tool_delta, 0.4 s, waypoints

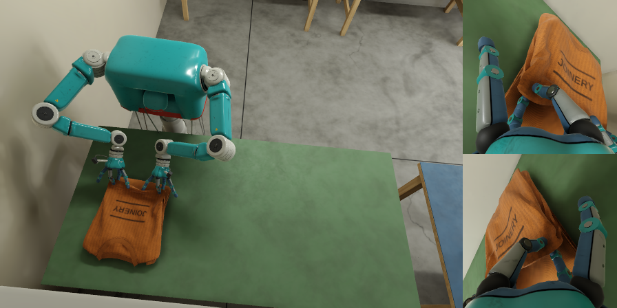R -505 1266 507, -13 57 -81, 20 82 54, 1, tips 0 7 118, 75 0 122, 0 21 120, -76 0 122. L -288 1262 463, -14 55 -82, -20 -83 -52, 1, tips 0 -8 119, 83 0 119, 0 -23 121, -76 0 121. Base. Camera 1353, 3 88 47, 100 -3 0

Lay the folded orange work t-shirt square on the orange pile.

R504525499500500500499t500522477i500500500m500464474r500500500 L497475499501500500499t500477477i502500498m500537472r500500500 B500500500
